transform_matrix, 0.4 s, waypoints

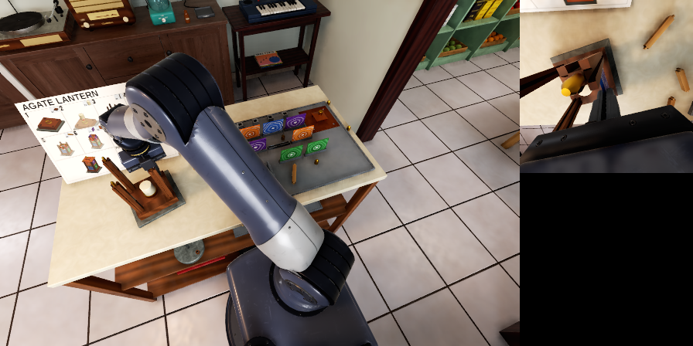R 501 316 136, 0 0 -100, 25 -97 0, 4. Base. Camera 8 132 757, 52 -18 -84, -33 -94 0
matrix: 0.968 0.252 0.004 0.501 0.252 -0.968 0.001 0.316 0.004 0.000 -1.000 0.136; gripper: 0.004
base: 0.000 0.000 0.000

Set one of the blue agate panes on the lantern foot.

matrix: 0.968 0.252 0.006 0.501 0.252 -0.968 0.002 0.316 0.006 -0.001 -1.000 0.114; gripper: 0.000
